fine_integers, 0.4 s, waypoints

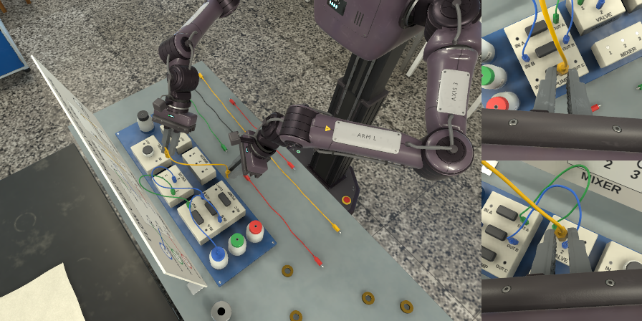R 668 -87 219, 54 31 -78, 50 -87 0, 12. L 562 80 221, 46 -27 -85, -50 -86 0, 11. Base. Camera 833 467 1046, -32 -42 -85, -80 60 1
66755,-8712,21861,-27176,-7288,-9562,1249,56235,7958,22107,27856,-7516,8070,1097,0,0,0

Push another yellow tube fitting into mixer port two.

66728,-8469,21900,-27193,-7300,-9559,2,56216,8222,22103,27826,-7498,8076,114,51,-3460,-44
